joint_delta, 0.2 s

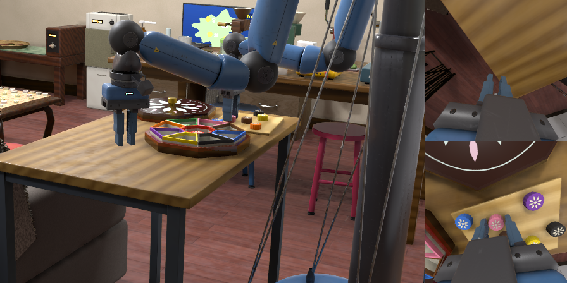R joints -18 5 92 0 -97 5, 451 -98 27, 0 0 -100, 22 -98 0, 39. L joints 58 5 105 0 -110 -86, 280 540 100, 0 0 -100, -47 -88 0, 16. Torso joints 681. Base. Camera -706 1531 480, 58 -77 -26, -79 -61 5

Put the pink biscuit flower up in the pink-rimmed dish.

R500500500500500500493 B500500500
